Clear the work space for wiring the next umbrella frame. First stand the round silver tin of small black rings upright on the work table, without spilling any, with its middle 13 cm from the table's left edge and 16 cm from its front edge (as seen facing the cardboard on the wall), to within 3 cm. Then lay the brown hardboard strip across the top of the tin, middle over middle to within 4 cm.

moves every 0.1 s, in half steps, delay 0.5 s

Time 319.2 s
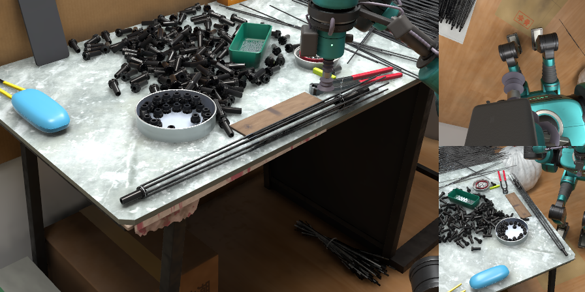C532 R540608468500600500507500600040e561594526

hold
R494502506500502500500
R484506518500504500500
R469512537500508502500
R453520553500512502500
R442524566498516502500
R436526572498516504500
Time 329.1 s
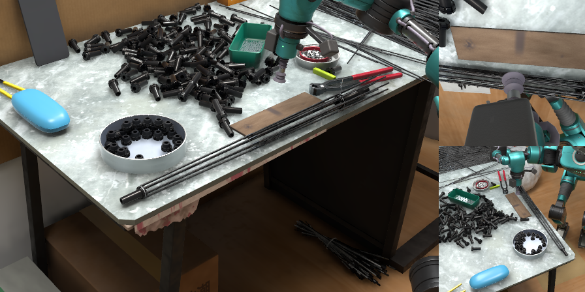C532 R531640539484599499555510583040e587620582

R527530523
R533540529
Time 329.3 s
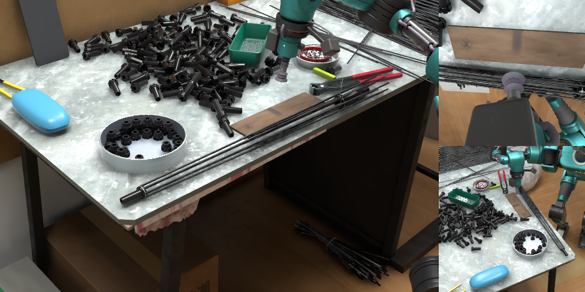C532 R531640539485599499555509583040e587620583

R529552525
R520558517500500500460
R510552510
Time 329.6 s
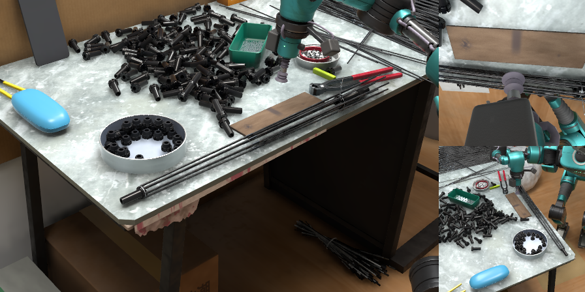C532 R532641540485599499555509583040e588621583

R502538502
R496526498
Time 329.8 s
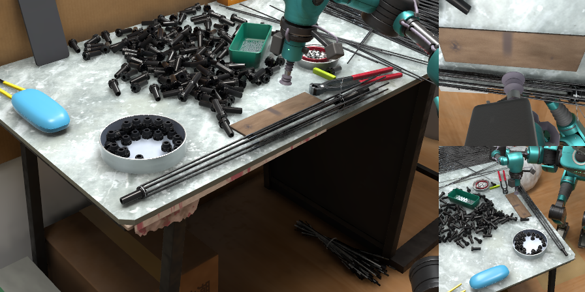C532 R534644542485599499555509583040e591623585

R496518500
hold
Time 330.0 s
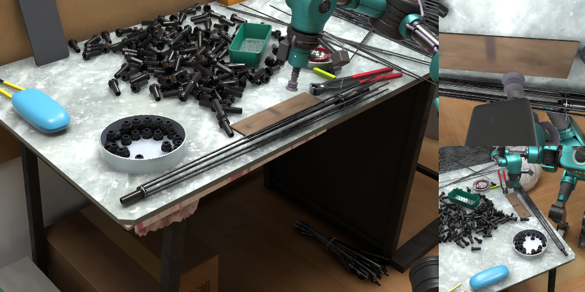C532 R538650545485599499555509583040e596626588

R500508500
hold
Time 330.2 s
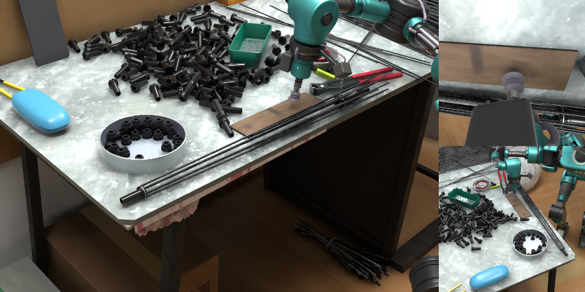C532 R539656546485599499555509583040e599628589

hold
R502504500
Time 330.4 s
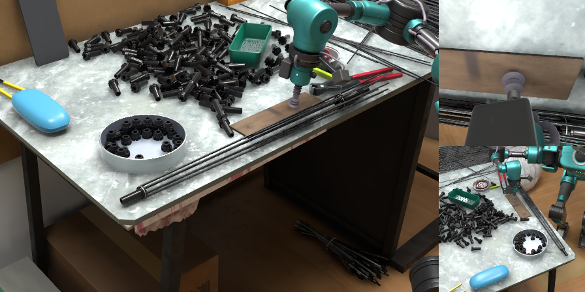C532 R539659546485599499555509583000e599629590

R506502498
R508500498
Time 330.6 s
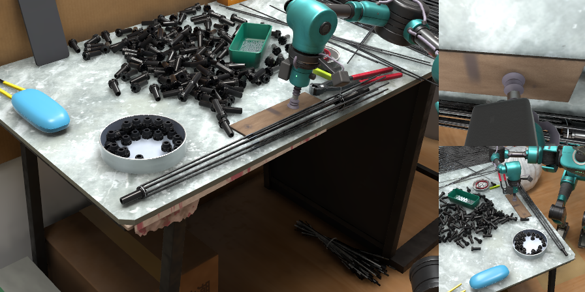C532 R539659546485599499555509583000e599630590

R506496498
R504490500
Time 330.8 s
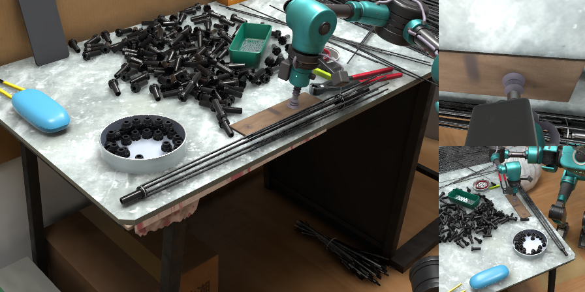C532 R539659546486599499555509583000e598630589

R502484500
R500474500
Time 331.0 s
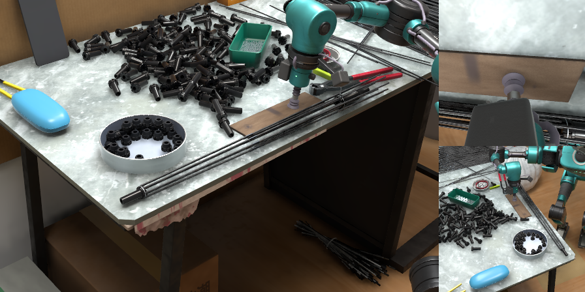C532 R539659546486599499555509583000e598630589

R500464500
R500448500
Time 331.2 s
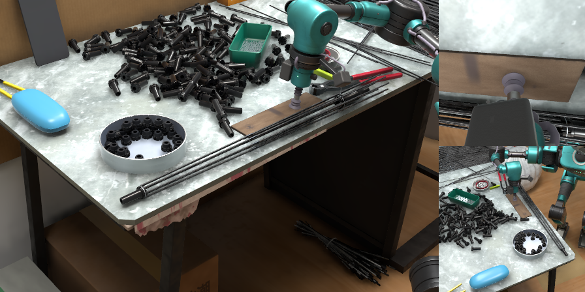C532 R540659546486599499555509583000e599630590

R500438500
R500448500
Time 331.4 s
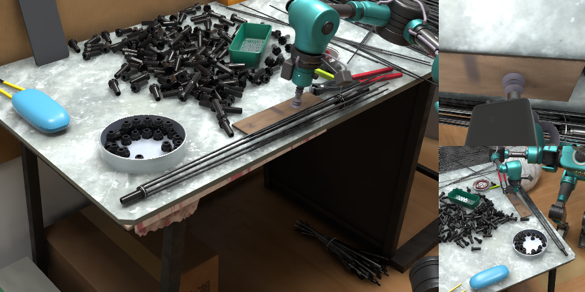C532 R540658546486599499555509583000e599629590

R500464500
R500480500
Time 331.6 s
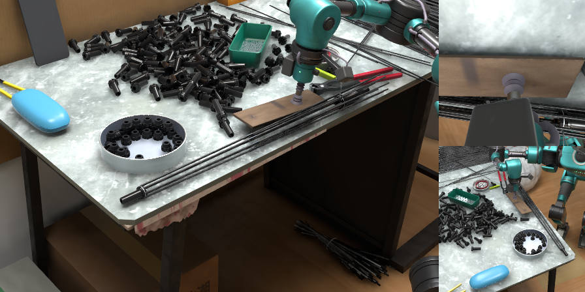C532 R540656546485599499555509583000e599629590

hold
hold
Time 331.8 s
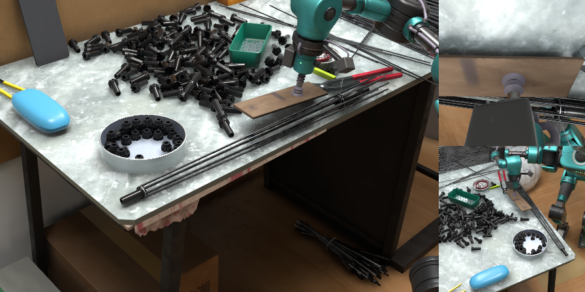C532 R540650546485599499555509583000e598627589

hold
R488500494
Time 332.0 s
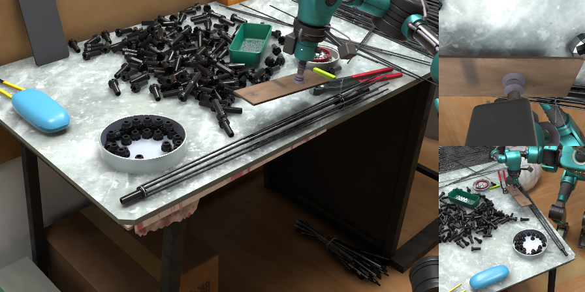C532 R540644546485599499555509583000e597625588

R476500489
R459500479
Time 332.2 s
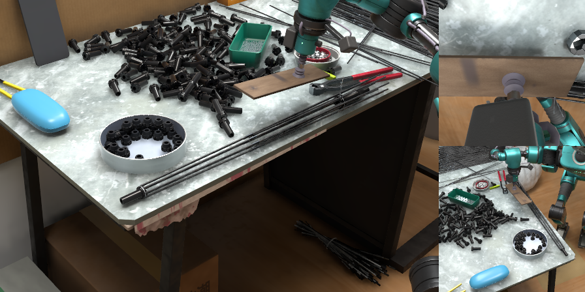C532 R540642546485599499555509583000e596625588

R445500471500500502500
R427500464500500504500
R415498460
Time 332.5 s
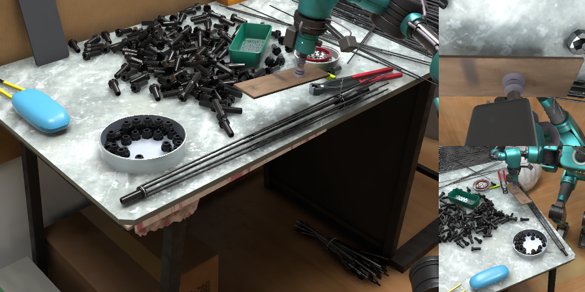C532 R540642546485599499555509583000e596625588

R411498456500500504500
R409498454500500506500
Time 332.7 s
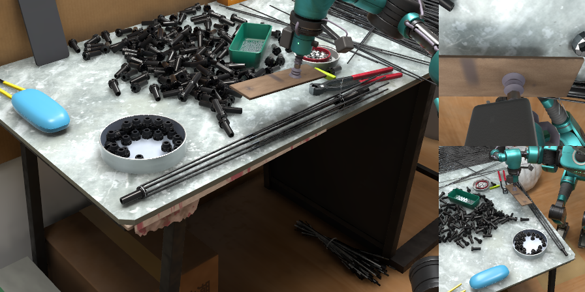C532 R537642545485599499555509583000e593624587

R409498454500500506500
R407500454
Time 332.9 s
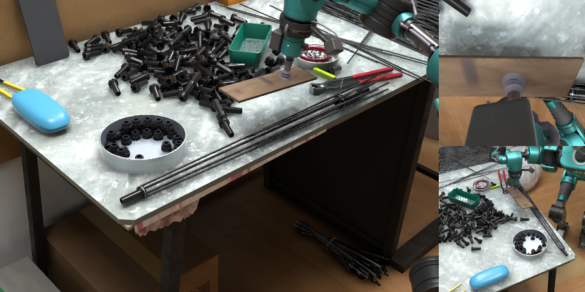C532 R532642542485599499555509583000e588623584

R407498454500498504500
R409498454500500506500
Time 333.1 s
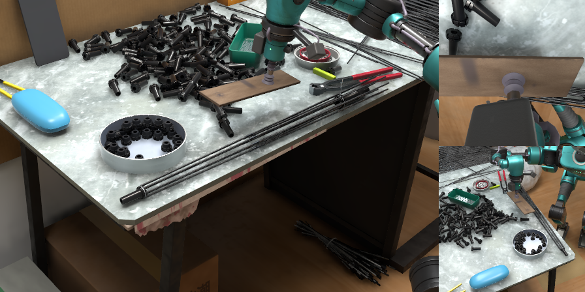C532 R522641537485599499555510583000e580621579

R409498456502500506500
R409504458
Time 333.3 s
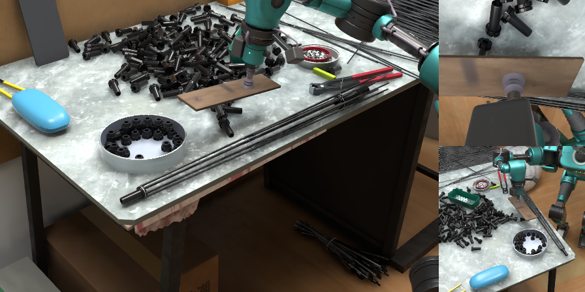C532 R512641532483599499555510583000e573620572

R425520464500500504500
R447534473
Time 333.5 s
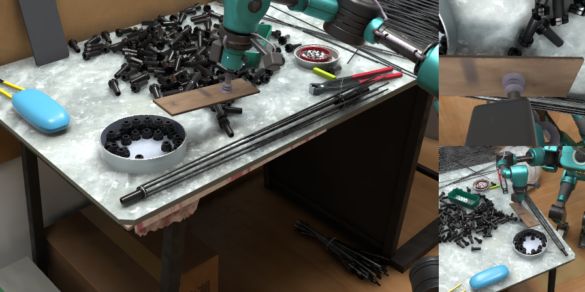C532 R502641527482598499555511583000e565619564

R470538487500500504500
R486536494
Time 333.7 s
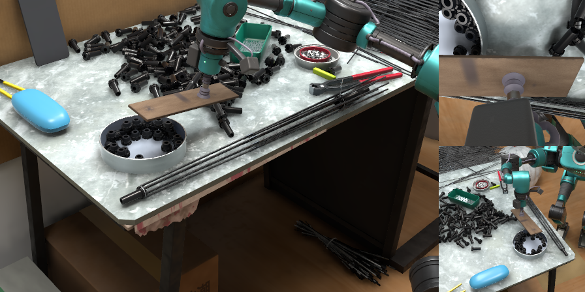C532 R492641522481598499555512583000e559618554

R496526500
R500516500
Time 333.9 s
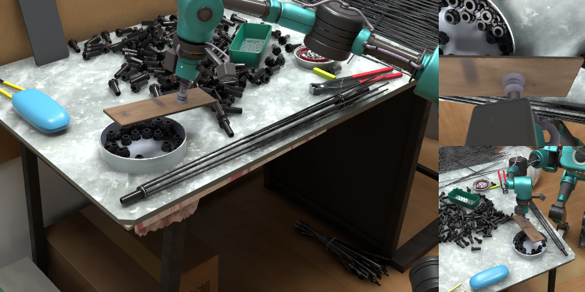C532 R482641517480598499554512583000e554617541

R500514500
R498512502500500500530
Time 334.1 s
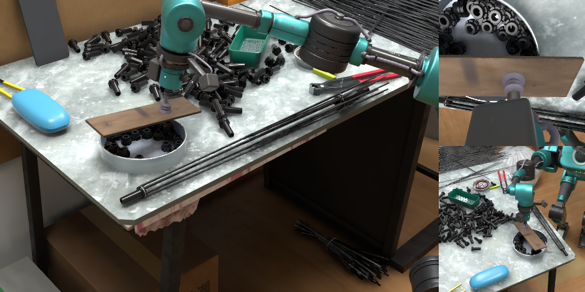C532 R476645514480598499554512583000e551619531

hold
hold
